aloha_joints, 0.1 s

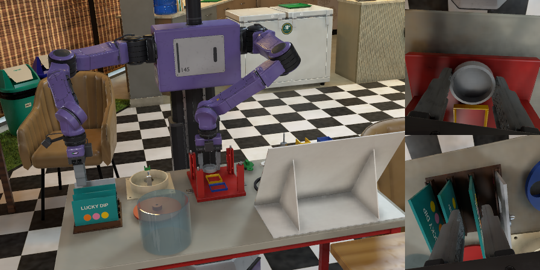R joints 93 70 70 82 -63 -83 -54, 525 -474 131, 5 0 -100, -100 1 -5, 26. L joints 89 8 58 103 -81 -69 109, 349 -26 35, 1 0 -100, 15 99 0, 52. Torso joints 785. Base. Camera 1896 -326 770, -92 17 -36, 20 98 -5
[1.552, 0.135, 1.013, 1.801, -1.407, -1.213, 1.904, 0.56, 1.624, 1.225, 1.217, 1.440, -1.101, -1.449, -0.937, 0.27, 0.785, 0.000, 0.000, 0.000]

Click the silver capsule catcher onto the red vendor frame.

[1.562, 0.135, 1.017, 1.806, -1.395, -1.217, 1.913, 0.45, 1.624, 1.228, 1.217, 1.443, -1.103, -1.448, -0.936, 0.27, 0.786, 0.000, 0.000, 0.000]
